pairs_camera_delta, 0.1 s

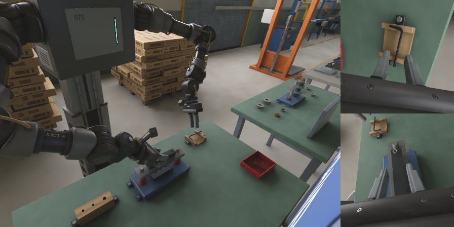R -35 158 732, 55 27 79, 66 44 -61, 36. L 131 65 1013, 12 99 8, -52 -1 85, 30. Base. Camera 670, 6 -83 -55

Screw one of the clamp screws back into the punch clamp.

R: position x=+11 y=-16 z=+3 rotation rx=-11.3 ry=-15.9 rz=-8.1 | L: position x=+1 y=+0 z=+0 | base forward=+0 left=+0 turn_left=+0.0
